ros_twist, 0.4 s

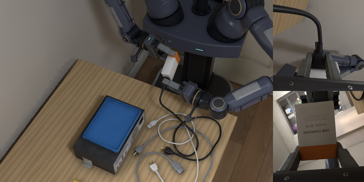R 366 2 203, 30 95 2, -34 13 -93, 68. L 463 9 157, -21 -98 -4, 33 -11 94, 26. Camera 1362 299 1391, -54 -25 -81, -38 92 -3

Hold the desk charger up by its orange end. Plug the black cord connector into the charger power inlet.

right_twist: {linear: {x: -0.019, y: 0.009, z: 0.005}, angular: {x: 0.01, y: 0.00, z: 0.04}}
right_gripper: {position: 0.058}
left_twist: {linear: {x: 0.018, y: 0.006, z: -0.005}, angular: {x: 0.02, y: -0.01, z: 0.06}}
left_gripper: {position: 0.000}
